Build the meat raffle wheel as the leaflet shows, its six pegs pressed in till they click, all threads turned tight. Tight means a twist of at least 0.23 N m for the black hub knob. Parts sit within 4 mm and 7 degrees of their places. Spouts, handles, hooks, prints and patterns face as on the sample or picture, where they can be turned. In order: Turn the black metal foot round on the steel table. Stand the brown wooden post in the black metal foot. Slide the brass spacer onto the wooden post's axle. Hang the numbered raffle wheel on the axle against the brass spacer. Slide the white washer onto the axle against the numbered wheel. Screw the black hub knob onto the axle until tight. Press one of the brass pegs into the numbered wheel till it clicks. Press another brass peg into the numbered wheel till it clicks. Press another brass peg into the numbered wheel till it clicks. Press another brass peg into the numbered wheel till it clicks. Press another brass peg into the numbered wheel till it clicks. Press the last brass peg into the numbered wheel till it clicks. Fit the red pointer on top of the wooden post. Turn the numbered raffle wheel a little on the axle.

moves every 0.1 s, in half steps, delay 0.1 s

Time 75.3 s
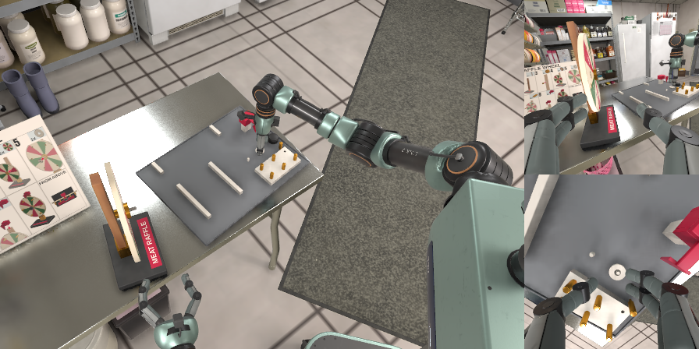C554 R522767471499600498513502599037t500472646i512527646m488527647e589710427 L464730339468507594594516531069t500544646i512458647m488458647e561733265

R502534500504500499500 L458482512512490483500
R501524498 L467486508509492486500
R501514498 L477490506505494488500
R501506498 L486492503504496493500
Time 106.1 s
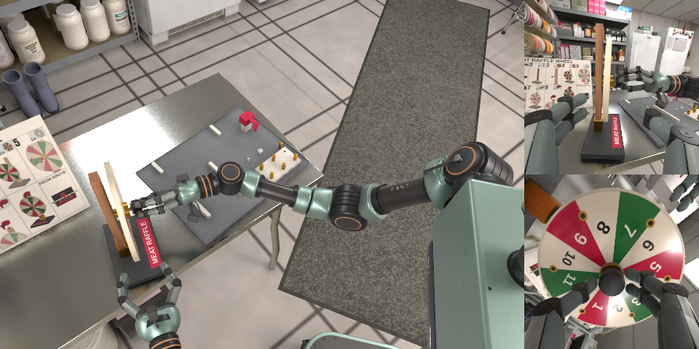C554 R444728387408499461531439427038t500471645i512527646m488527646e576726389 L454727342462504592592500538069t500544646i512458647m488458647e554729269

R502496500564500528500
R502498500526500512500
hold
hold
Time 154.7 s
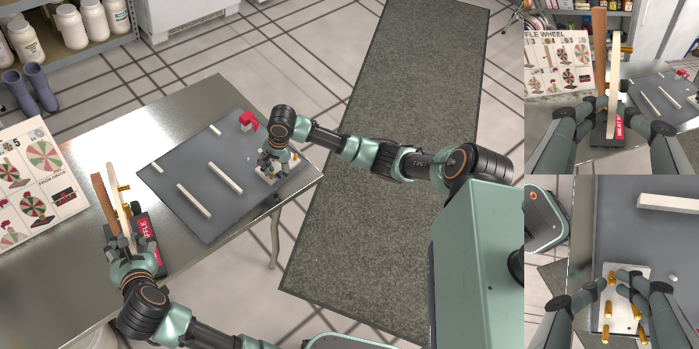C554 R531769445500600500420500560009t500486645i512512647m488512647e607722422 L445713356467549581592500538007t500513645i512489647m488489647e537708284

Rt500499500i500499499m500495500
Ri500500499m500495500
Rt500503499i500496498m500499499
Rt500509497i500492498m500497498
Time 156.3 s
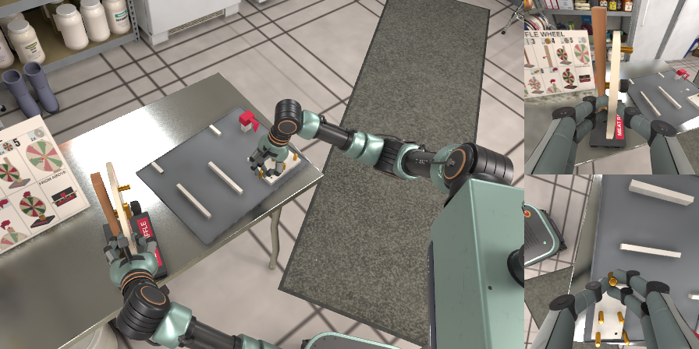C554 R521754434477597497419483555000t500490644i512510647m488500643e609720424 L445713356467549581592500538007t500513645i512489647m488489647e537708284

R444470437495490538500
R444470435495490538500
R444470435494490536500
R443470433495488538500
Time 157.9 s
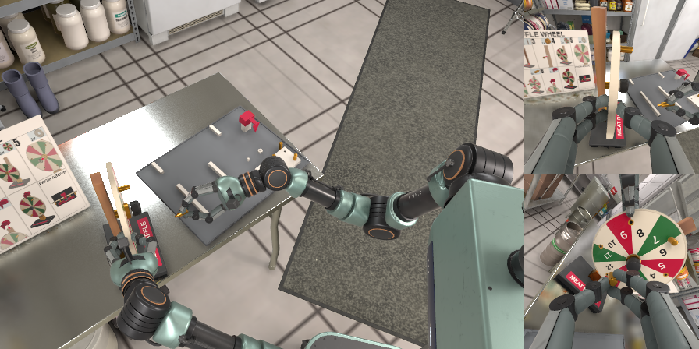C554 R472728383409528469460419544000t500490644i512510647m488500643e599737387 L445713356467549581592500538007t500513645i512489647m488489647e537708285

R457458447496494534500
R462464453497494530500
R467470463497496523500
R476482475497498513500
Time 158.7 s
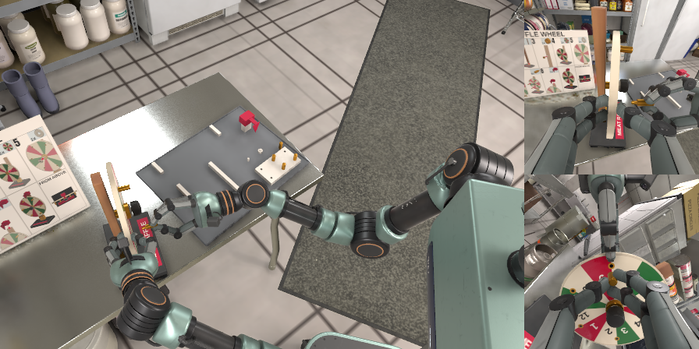C554 R458717369407499463483413546000t500490644i512510647m488500643e588735375 L445713356467549581592500538007t500513645i512489647m488489647e537708285

R497498497
hold
R500498498
hold
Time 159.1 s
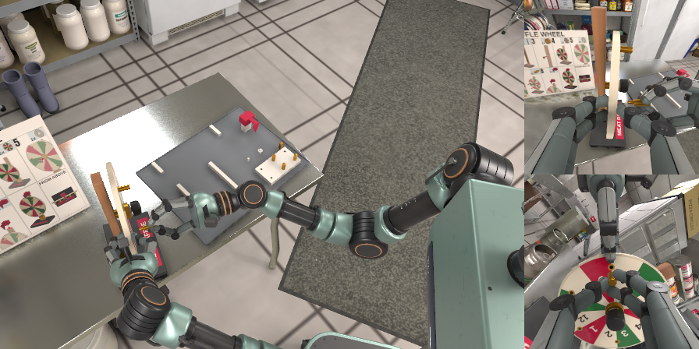C554 R456717369407499463483413546000t500490645i512509647m488500643e587734374 L445713356467549581592500538007t500513645i512489647m488489647e537708285

hold
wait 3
R504498501
hold
hold
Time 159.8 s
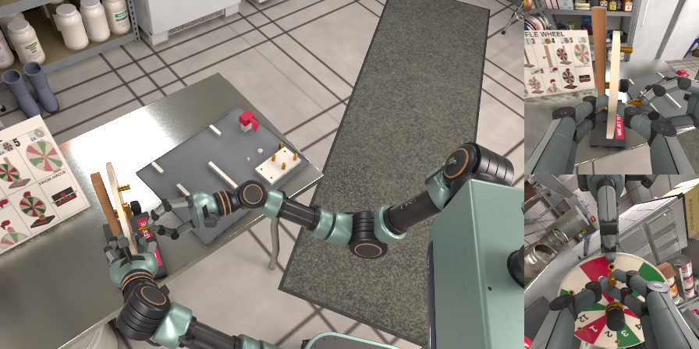C554 R456717369407499463483413546000t500489645i512509647m488500643e587734374 L445713356467549581592500538007t500513645i512489647m488489647e537708285

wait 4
R501498498t500515493i500480490m500494497 Lt500481491i500514494m500514494
R501496496t500519491i500477488m500492495 Lt500478488i500517492m500517492
R499496494500500502500m500492495 Lt500477488m500518492
R497496495i500476487m500493496 Lt500478488
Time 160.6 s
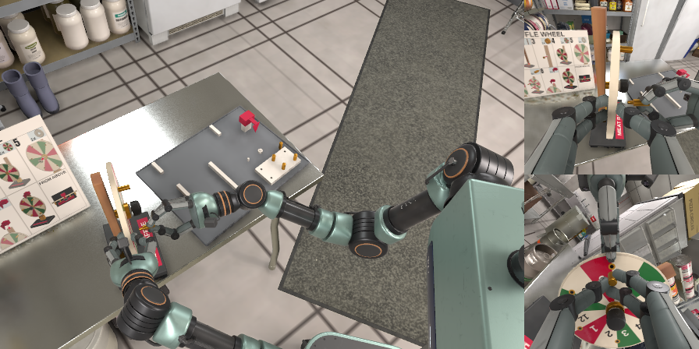C554 R456717369407499463483413546000t500490645i512509647m488498642e587734374 L445713356467549581592500538006t500513645i512489647m488489647e537708285

R494496493499500504500t500518491
R494494493
R494496493499500502500
R494496493
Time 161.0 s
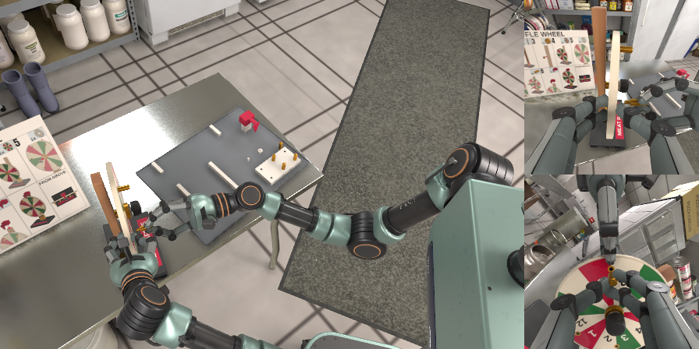C554 R455717368407497463484413546000t500491645i512510647m488497642e586734374 L445713356467549581592500538006t500512645i512489646m488489647e537708285

R494496493
R495498495
R493498496
R493498496
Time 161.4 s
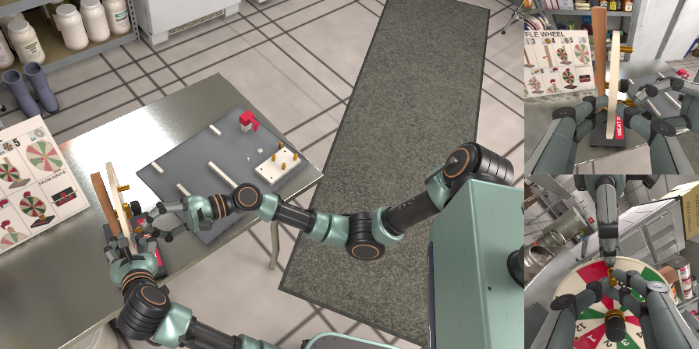C554 R453717367407496463485413547000t500491645i512510647m488497642e585733373 L445713356467549581592500538006t500512645i512489646m488489647e537708285

R495496495
R497498497 L504498499
R497498497 L506498501
R495498495 L509498502
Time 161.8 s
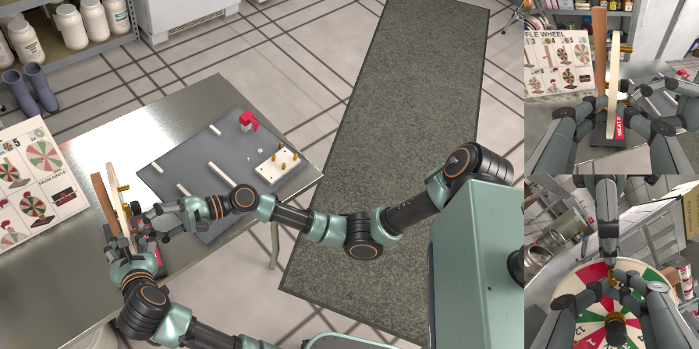C554 R452717366407496463485413547000t500491645i512510647m488497642e583732372 L445713356467549581592500538006t500512645i512489646m488489647e537708285

R495496495 L511496504
R495496495 L513496503
R492496494 L515498505
L515498505t500480490i500519492m500520491
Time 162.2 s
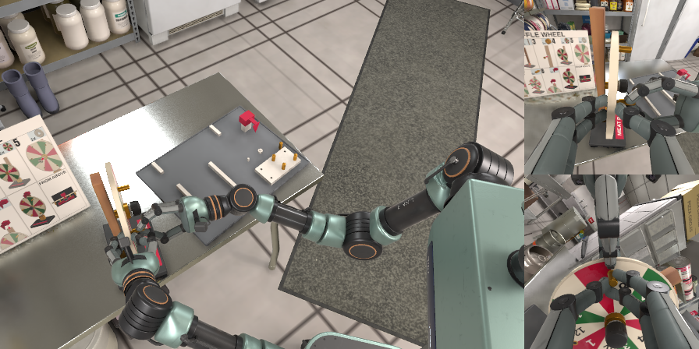C554 R451717366407496463485413547000t500491645i512509647m488497642e583732372 L446713356466549580592501539006t500512644i512488647m488488647e538709285

R494498493
Li500521490m500521490
L507498503
L504498501
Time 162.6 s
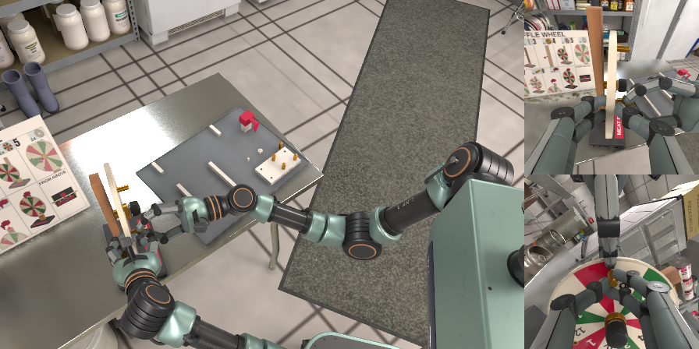C554 R451717366407496463485413547000t500491644i512510647m488497642e582732372 L446713356466549580592501539006t500510644i512487647m488487647e538709285

R495496495 L502498501
L504498501
hold
L506498501
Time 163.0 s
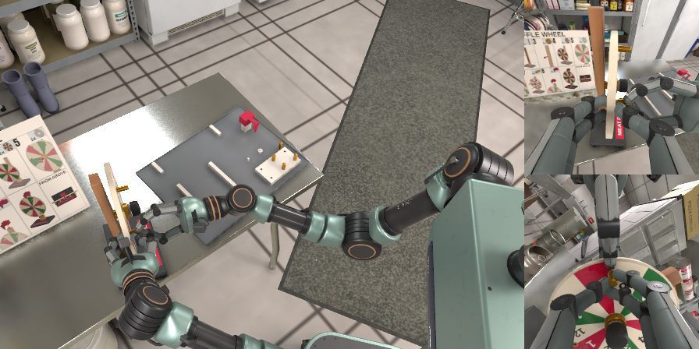C554 R450717365407496463485413547000t500491644i512509647m488497642e582732372 L445713356466549580592500539006t500511645i512488647m488488647e538708285

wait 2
R499498496 Lt500490495i500511496m500511496
R501498498 Lt500500499i500501500m500501500
L508498498502500500500t500501500i500499500m500499500
R501500498t500517492i500475487 Lt500502500i500497500m500497500
L508498498502500501500t500503500i500497499m500497499
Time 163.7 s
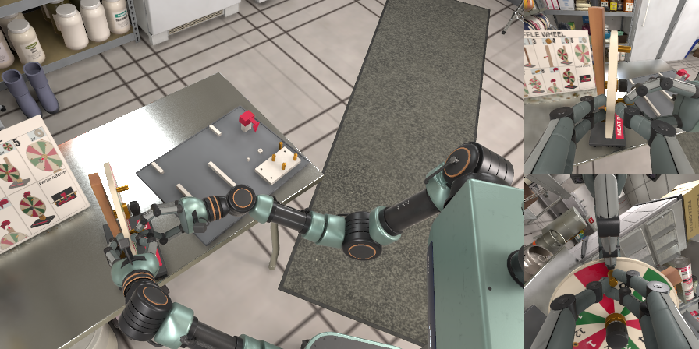C554 R450717365407496463485413547000t500491645i512509647m488497642e582732372 L446713356466548581592500539010t500513645i512485647m488485648e538709285

L508496500t500508500i500493499m500493499
L508496500t500516501i500484499m500484499
L508496500t500519500i500479498m500478498
R504498499 L511498502t500518500i500486499m500486499
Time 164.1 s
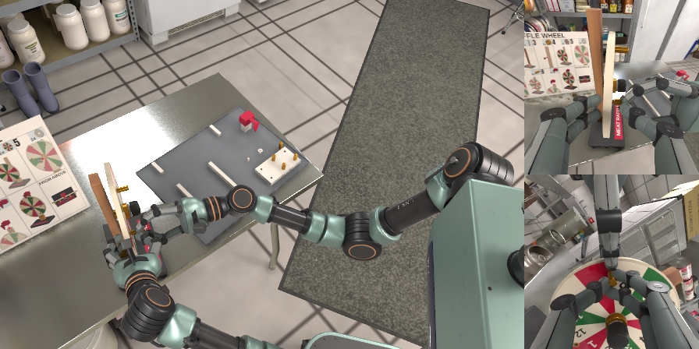C554 R450717365407496463485413547000t500491645i512509647m488497642e582732372 L447713356466547581592500539031t500523645i512475647m488475647e539710285

L509498502t500510500i500494500m500495500
L509498502t500503501i500500501
L508498500
L508498500t500499500
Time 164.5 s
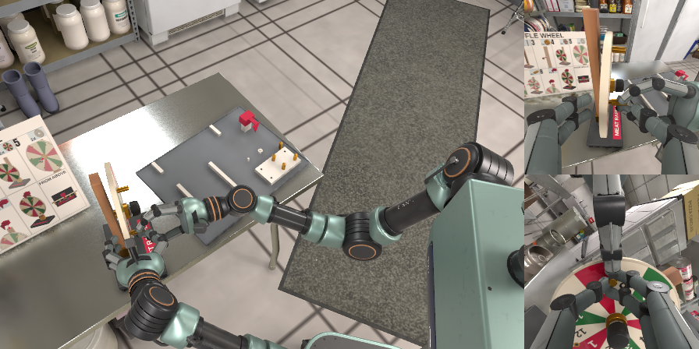C554 R451717365407496463485413547000t500491645i512509647m488497642e582732372 L448713356466547581592500539054t500536646i512465646m488465646e540711285

L509498502i500501500
L505500505
L502502508
L499504513
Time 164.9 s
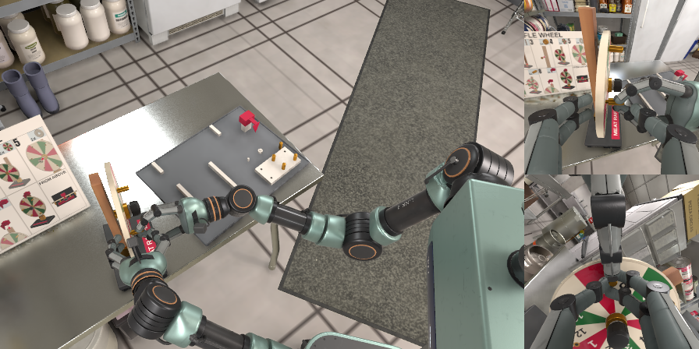C554 R451717365407496463485413547000t500491645i512509647m488497642e582732372 L449713357466547581592500539052t500535645i512466647m488466647e541711286

L499506515
L497506513
L496504511
L498502509
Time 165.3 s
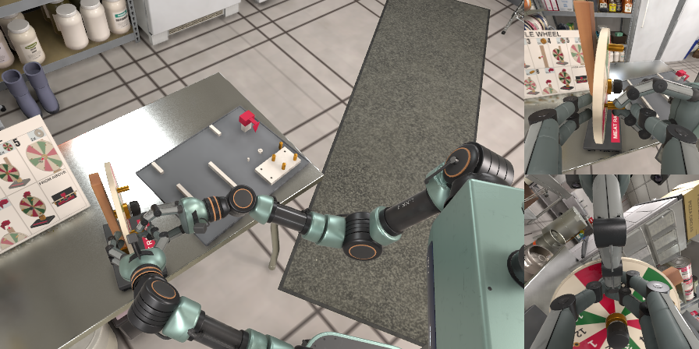C554 R451717365407496463485413547000t500491645i512509647m488497642e582732372 L448715360466547581592500539052t500535645i512466647m488466647e540710287

L501502506
hold
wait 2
R501498498t500523487i500471483m500490494 L501498498t500495500i500505500m500505500
Rt500524486i500470482m500489493 L500498498
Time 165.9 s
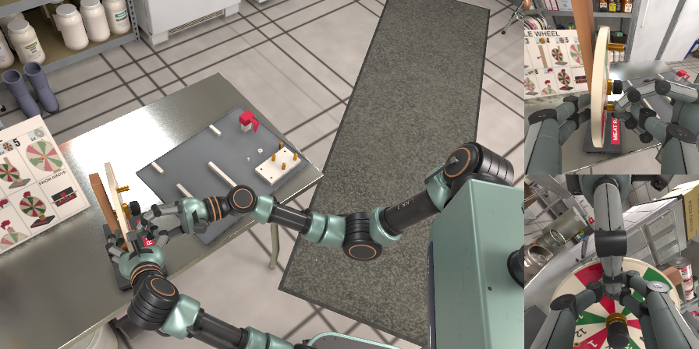C554 R451717365407496463485413547000t500491645i512509647m488497642e582732372 L447715361466547581592500539052t500535645i512466647m488466647e540709288

R500496498i500469482 L498498499t500495500i500505500m500505500
R500496498t500524486 Lt500495500i500505500m500505500
L500498498t500495500i500505500m500505500
Lt500498500i500501500m500501500
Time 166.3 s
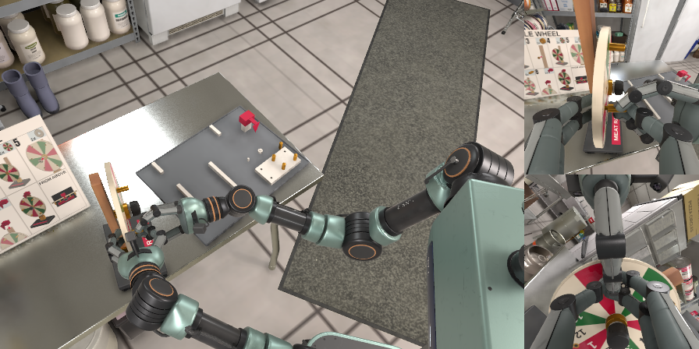C554 R450717365407496463485413547000t500491644i512509647m488496641e582732372 L447715361466547581592500539042t500530646i512471647m488471647e539709287

R500498498 Lt500493498i500505499m500505499
R498496499 L504498499t500481494i500513496m500513496
R497496497 L506498501t500471488i500523493m500523493
R495496497 Lt500470486i500525491m500525491
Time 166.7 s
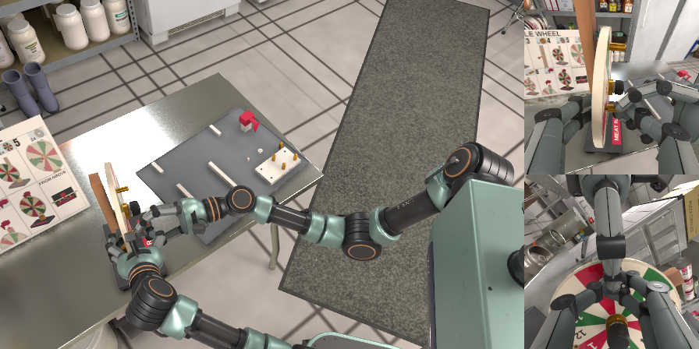C554 R450717365407496463485413547000t500491644i512509647m488496641e582732372 L447715361466547581592500539039t500528645i512472647m488472647e539709287

R493496497 L508498500t500470487i500527491m500527491
R495494497 L508498500i500526491m500526491
R495494497
Lt500474489i500527490
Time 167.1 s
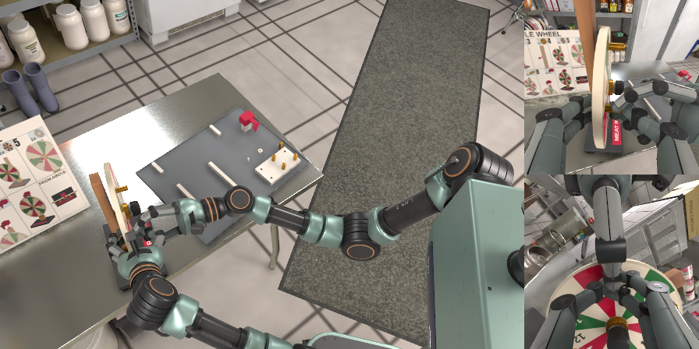C554 R449717364407496463485413547000t500491644i512509647m488496641e581731372 L447715361465547581592501539031t500522644i512473646m488474646e540709288

R498496499
R500496500 Lt500475489i500528490
R502498501
R504498501 L506498501
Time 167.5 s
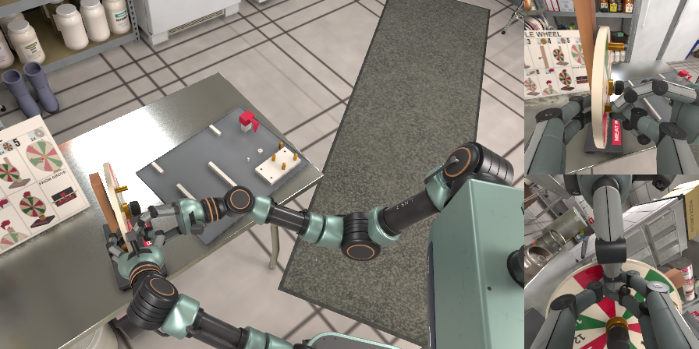C554 R449717364407496463485413547000t500491644i512509647m488496641e581731372 L447715361465547581592501539031t500522644i512473647m488474646e540709288

R504498501 L504498499
R504498501 L501498498
Li500527490
L501498496t500473488i500526490m500525491
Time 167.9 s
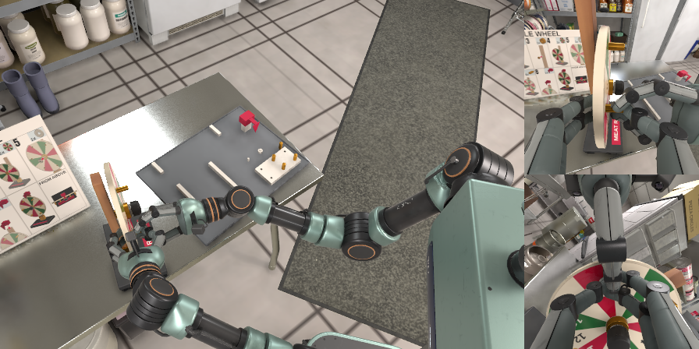C554 R450717365407496463485413547000t500491644i512509647m488496641e582731372 L447716361466547581592500539031t500523644i512474646m488475646e540709288

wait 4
Rt500521489i500471483m500491495 Lt500479492i500519494m500519494
Rt500515493i500475486m500495498 L504496499t500493498i500507499m500507499
Rt500511495i500478488m500498499 L503496497t500501500i500499500m500499500
Rt500509496i500480490m500500501 L505496495t500502500i500498500m500498500
Rt500508497i500482491m500501501 L506494490501500498500t500502500i500497500m500497500
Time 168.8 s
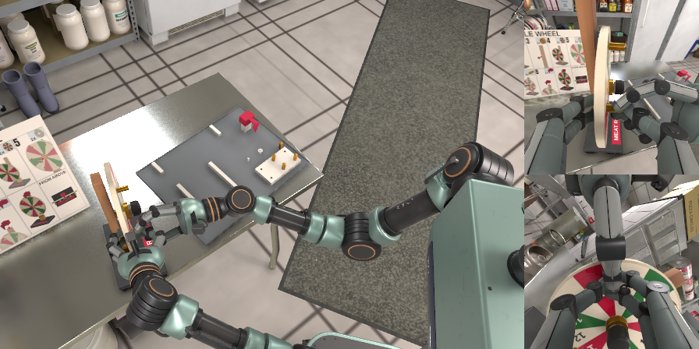C554 R450717365407496463485413547000t500490645i512509647m488497642e582731372 L447715361466547581592500539035t500526645i512473647m488474647e539709287

Rt500508497i500483492m500502501 L507490486503500497500
Rt500507497i500485493 L506488482503500497500t500501500
Ri500486494m500502501 L503490479t500502500
Rm500502501 L500492482501500498500
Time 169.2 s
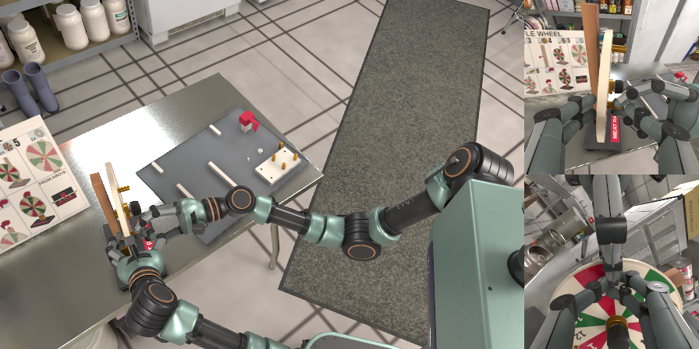C554 R450717365407496463485413547000t500489645i512509647m488498643e582731372 L448714358467547582592498539039t500527645i512471647m488471647e540710286

Rt500507498 L496494484t500502500m500499500
Rt500506498i500487495 L496496491502500500500t500502500
Rm500502501 L497498495
hold
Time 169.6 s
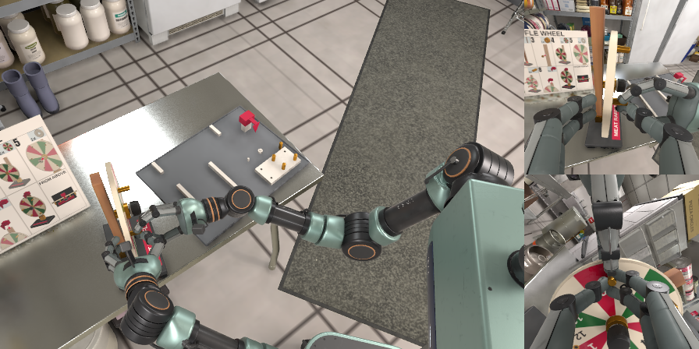C554 R450717365407496463485413547000t500489646i512509647m488499643e582731372 L447713356467546582592497539042t500530645i512471647m488471647e539710284

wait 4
L502498501
hold
hold
L502498500
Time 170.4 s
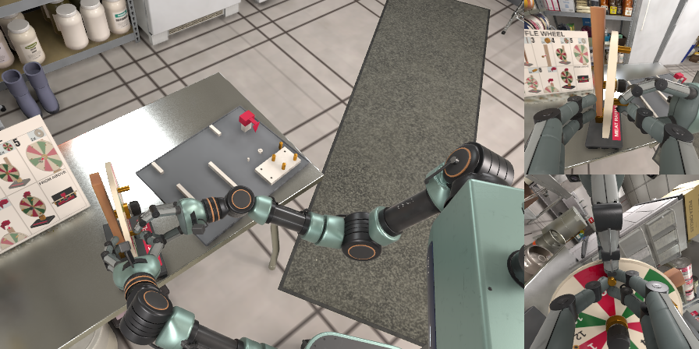C554 R450717365407496463485413547000t500489646i512509647m488501644e582731372 L446713356467546582592497539042t500530645i512471647m488471647e538710284

hold
Lt500497501i500504500m500504500
R500494500496500499500 L502496500t500489501i500510500m500511500
R499490502491500498500 L500496500498500500500t500497499i500503499m500503499
R499486506484500493500 L500496500496500501500t500498500i500502500m500502500
R498482511477500489500 L498494500496500501500t500498500i500501500m500501500
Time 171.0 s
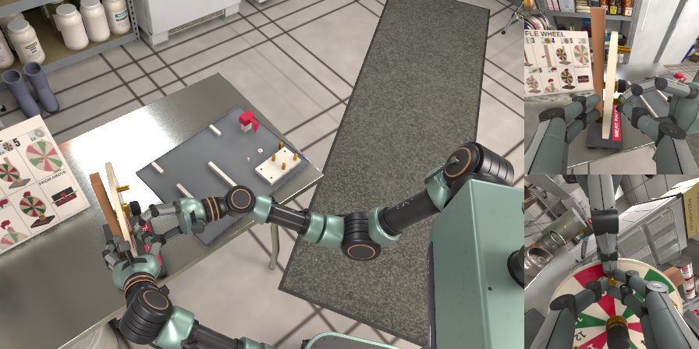C554 R449717365407496463484414549000t500489646i512509647m488501644e581731372 L446713356467546582592497539029t500524646i512477647m488477647e538709284

R497476515470500486500 L499492502494500501500t500494499i500504499m500504499
R495474515468500487500 L499494502494502501500t500497500i500503500m500503500
R494476518466500485500 L500496502t500499500i500501500
R492476520464500486500 L500496500498500500500t500496499i500503500m500503500
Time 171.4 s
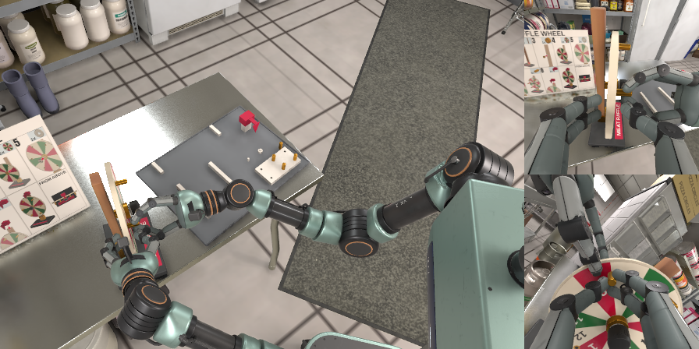C554 R449713367407497463478425562000t500489646i512509647m488501644e580730374 L445713356467549581592499539025t500521645i512479646m488478646e537708285

R492478520466500485500 Lt500499500i500500501m500500501
R493480522466500485500 Lt500497499i500502499m500502499
R491480525465500484500 Lt500501501i500501500m500501500
R491482525463500484500 Lt500498500i500502500m500503500
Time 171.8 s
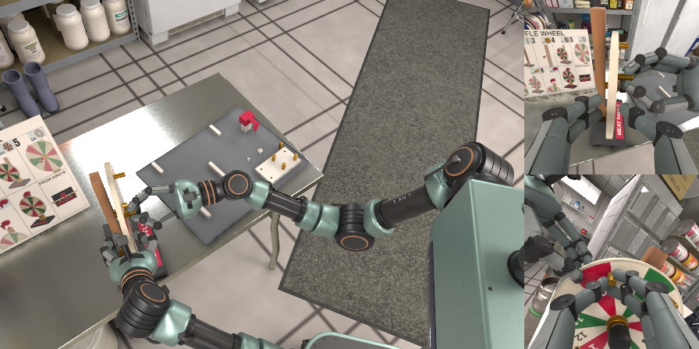C554 R447708372407497464471447580000t500489646i512509647m488501644e577729377 L445712356467550580592500538022t500519645i512480646m488480647e537707285

R491486525466502485500 Lt500495499i500504499m500504499
R489488525466502485500 Lt500501500i500499500m500499500
R489490525466500485500 Li500500501m500499501
R489492525466500485500 Li500499501m500498501
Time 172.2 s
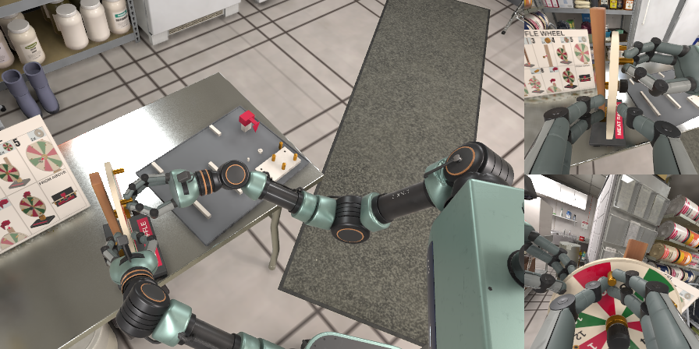C554 R445705378406498465467472590000t500489646i512509647m488501644e575727381 L445712356467550580592500538016t500516644i512483646m488483646e537707285

R489494525468500485500
R493496522473500488500
R495498515479500491500
R498498509486500495500
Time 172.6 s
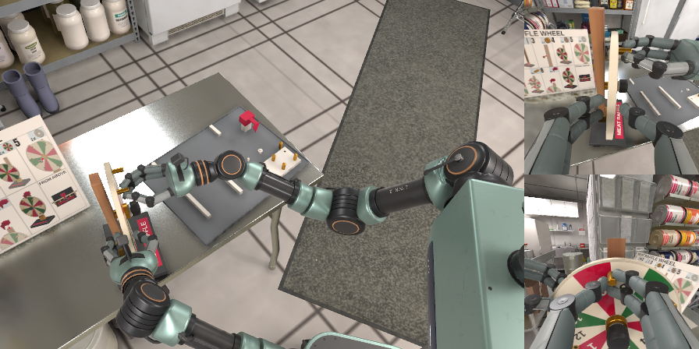C554 R442704383406499465465497594000t500489646i512509647m488501644e573724386 L445712357467550580592500538021t500520645i512482647m488481647e537707285

hold
hold
hold
Rt500503499i500494497 Lt500496501i500505500m500506500
R504498499t500499500i500499500
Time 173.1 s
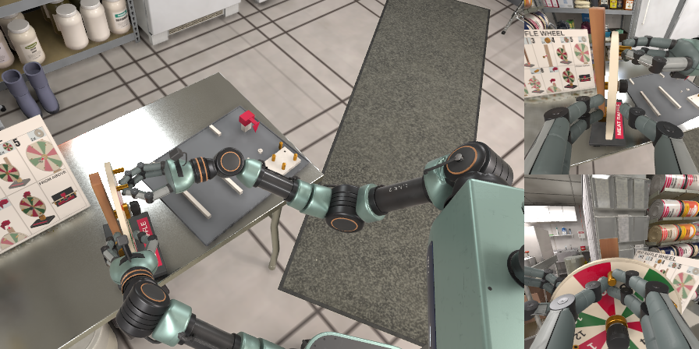C554 R442704384406499466465503594000t500489646i512509647m488501644e572724387 L445712356467550580592500538021t500520645i512482647m488481647e537707285

Rt500498500i500501500m500502500 L503500497t500496500i500505500m500506500
R506498501t500497500i500502500m500503500 Lt500494500i500505500m500506500
R515500503t500496499i500504499m500505500 L503500497502500501500t500494500i500505500m500506500
R525500509501500498500t500493499i500508499m500512501 Lt500499500i500505500m500503500
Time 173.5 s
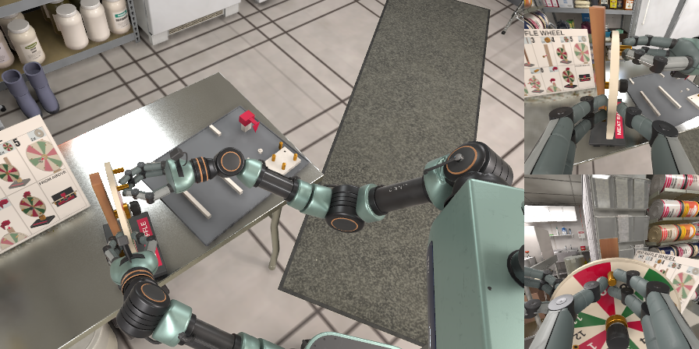C554 R442704384406499465465503594002t500487646i512511648m488502644e573724387 L445713356467550580592500538011t500515646i512487647m488487647e537707285

R537504518505498495500t500493500i500510499m500514502 L501500498502500501500t500497498i500502499m500504498
R548508530508496490500t500496500i500507500m500512502 L501500498502500501500t500491496i500505497m500507497
R557520542513494485500i500503500m500508501 Lt500486494i500508496m500510496
R561526549516492480500m500504501 L503500497502500501500t500485494i500509496m500511496
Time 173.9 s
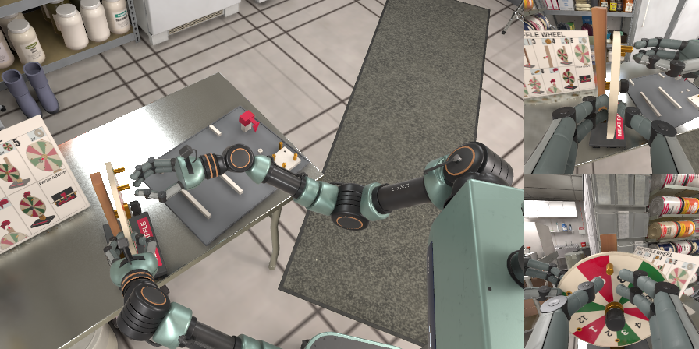C554 R447705387406502465465502594018t500480645i512519647m488513645e578727391 L445713356466548581592500538009t500515646i512489647m488489647e537708285

R564532555519490475500i500499500 Lm500511495
R565534557520490473500m500501501
R565534559522490472500 Li500510496
R565534557522490472500m500501500
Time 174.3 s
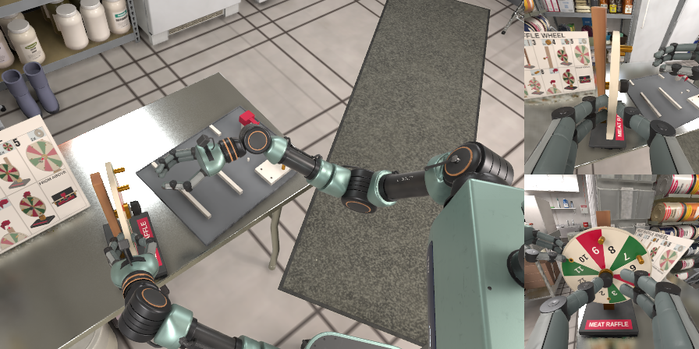C554 R462713399411524461459497591022t500480645i512520647m488519646e587726404 L445713356466547582592500538007t500513646i512489646m488489647e538709284

R565534557522488472500
R564534555521488475500
R562534555521490475500
R564536555522490472500
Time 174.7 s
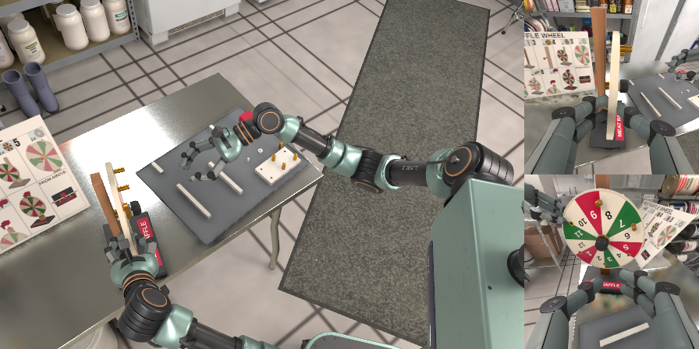C554 R475721411421546459451492587022t500480645i512519647m488519647e594722416 L445713356466547581592500538007t500513646i512489646m488489647e538709284

R562534555522490472500
R562536555522490472500
R564536555522490472500
R562536553522490472500
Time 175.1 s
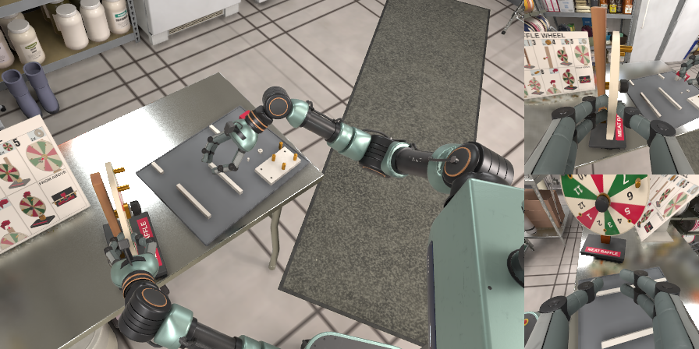C554 R488729423435566463443490582022t500480645i512519647m488520647e599717425 L445713356466547581592500538007t500513646i512489646m488489647e538709284

R562534555522490472500
R562536555522490472500
R564536553520490473500
R564538555522490472500
